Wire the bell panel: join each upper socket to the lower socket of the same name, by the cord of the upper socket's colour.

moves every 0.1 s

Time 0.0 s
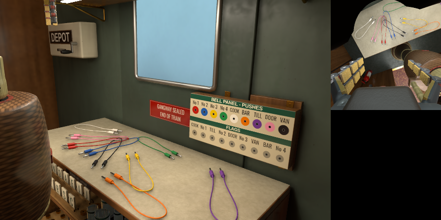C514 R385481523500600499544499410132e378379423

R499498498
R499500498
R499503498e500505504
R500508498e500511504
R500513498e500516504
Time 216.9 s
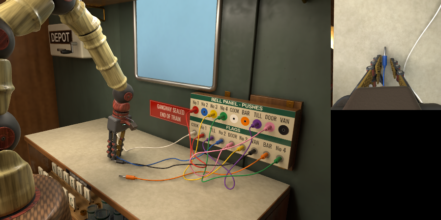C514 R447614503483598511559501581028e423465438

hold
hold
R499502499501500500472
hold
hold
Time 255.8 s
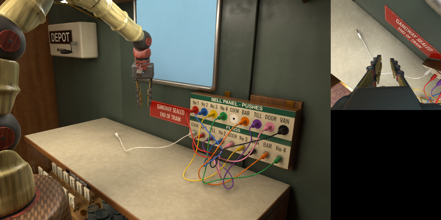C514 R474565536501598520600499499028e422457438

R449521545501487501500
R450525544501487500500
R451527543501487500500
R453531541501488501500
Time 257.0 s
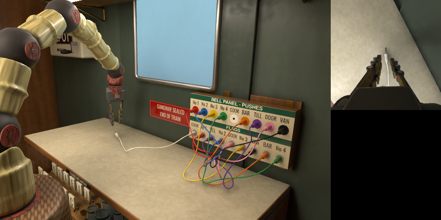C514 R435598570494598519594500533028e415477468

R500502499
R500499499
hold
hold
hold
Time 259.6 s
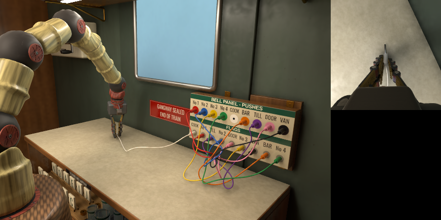C514 R436615568492598520594501535014e417485473

hold
hold
R500490498
R501479497500501500500
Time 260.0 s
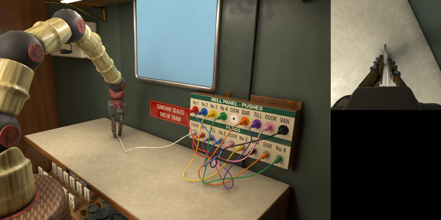C514 R437614568492598520594500535014e417484473

R504461493
R508449487500503501500
R517441479500506500500
R524441470500509500500
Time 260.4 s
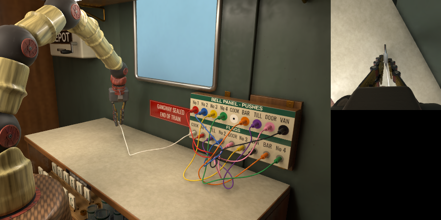C514 R441594563493598521595500530014e417474463

R531445463499510500500
R535451459499512500500
R539458456499513500500
R541462453499514500500
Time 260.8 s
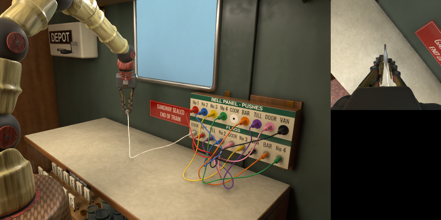C514 R456576547496597522599501514014e418462447

R543466451499514500500
R544469450499514500500
R545473449499514500500
R546475448499514499500
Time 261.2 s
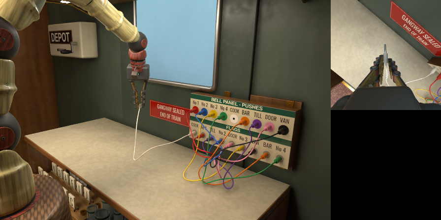C514 R474564528500597522600501494014e419455433

R546478447499515499500
R547480447499515499500
R547482448499515500500
R548483448499515500500
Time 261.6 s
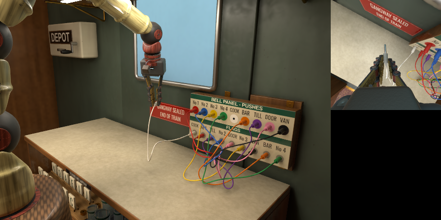C514 R492557507505597522597501474014e420451422

R549486448499515500500
R550488448499515499500
R551491448499515499500
R551493449499515499500
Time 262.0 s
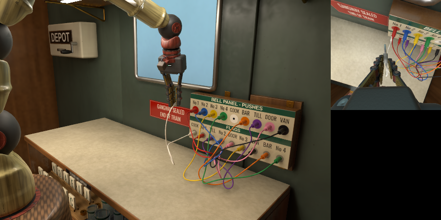C514 R512553488509598520590501455014e424450416

R553497450499515499500
R555501453499515499500
R557507458499515499500
R557513465499514500500
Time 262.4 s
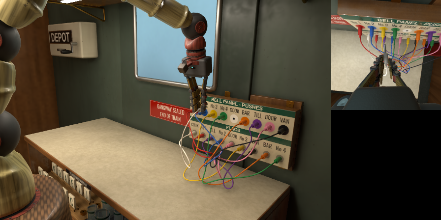C514 R534554470512598517579501439014e433453414

R550517477499511499500
R542518489500508499500
R530516500500505499500
R522513505
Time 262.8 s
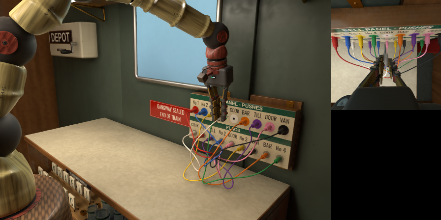C514 R550562467514598515572501431014e447459416

R514510506500501499500
R509507505
R505503503
R502500501
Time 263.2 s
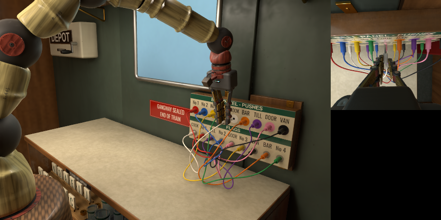C514 R553565469514598515572500431014e451463418

hold
hold
hold
R502498501499500500500
R504497504498500501500
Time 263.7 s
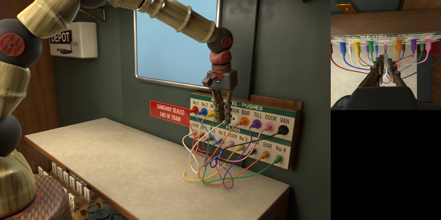C514 R554564470515598515572500431014e451463419

R506497506
R506498507
R506499506
R505499506
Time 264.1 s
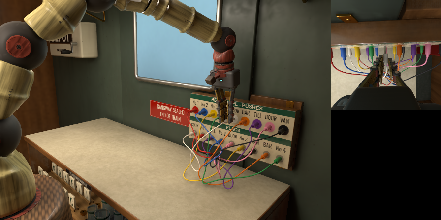C514 R556564473514598513572500430014e454465421

R506499506
R507499507
R509499509
R509499509
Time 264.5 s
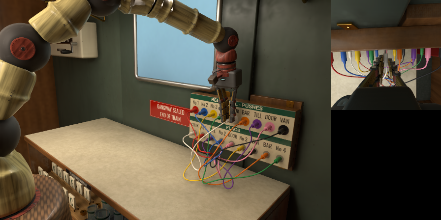C514 R558564475513598513572500430014e457468423

R510498510
R511498511
R508498509
R506498507
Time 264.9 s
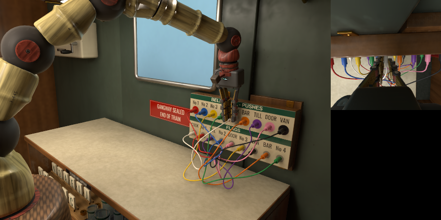C514 R560564477512599512572500431014e460470425

R507498507
R506498506
R504499504
R501499502
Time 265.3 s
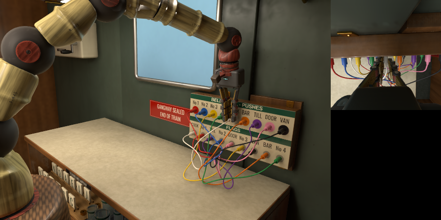C514 R560564477511599512572500431014e461471425

R500499500
R499499499
R498499499
hold
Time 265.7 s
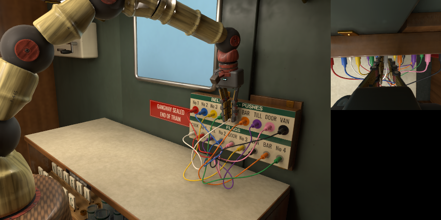C514 R560564477513598513572500431014e459469424

hold
R499499499501500499514
hold
hold
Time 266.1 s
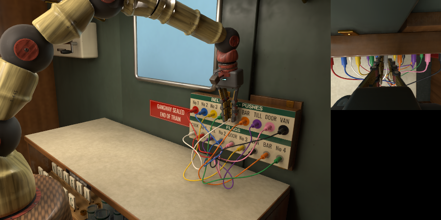C514 R560564477514598513572499431014e458469424

hold
hold
hold
R498495497
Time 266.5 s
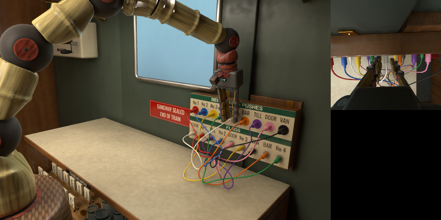C514 R560565477514598514572499431028e458468424

R496490495
R491481490501500499500
R483473482
R473470472502500498540
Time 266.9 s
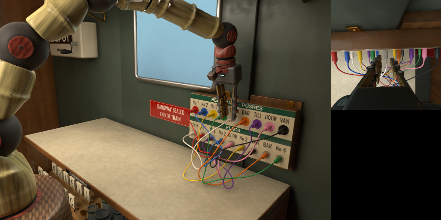C514 R557559473515598514572499431028e453464420

R465475464502500498540
R460483458502500499540
R458492456501500499540
R458498455501500500540
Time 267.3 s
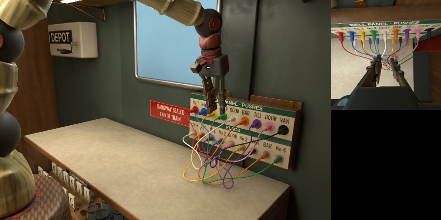C514 R542552458518597517572499430030e435453409

R458501456501500500540
R460499458501500499540
R462499461501500499540
R467498466501500500540
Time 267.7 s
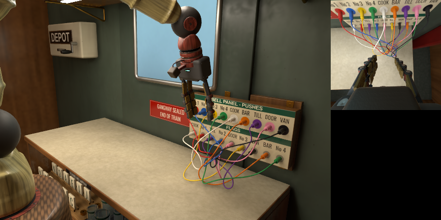C514 R526552441520596520572499430062e418447400

R473499472500500501540
R481499479499500501540
R487499485499500501540
R491498491499500501537
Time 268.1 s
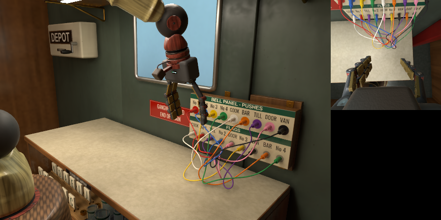C514 R518552432520596520572500431098e409446397

R495498495
R497498497500500500525
hold
hold
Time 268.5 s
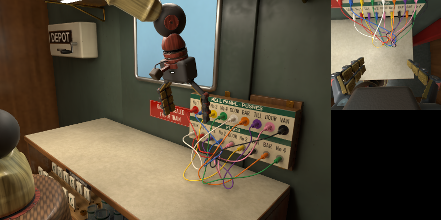C514 R516552431520596520572500431131e408446396

hold
hold
hold
hold
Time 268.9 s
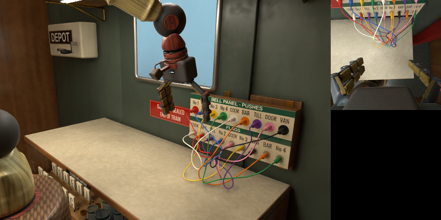C514 R516552431519596520572500431132e408446396

hold
hold
hold
hold
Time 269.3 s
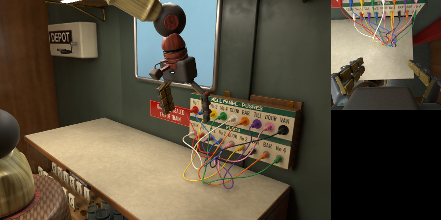C514 R516552431519596520572500431132e408446396

done
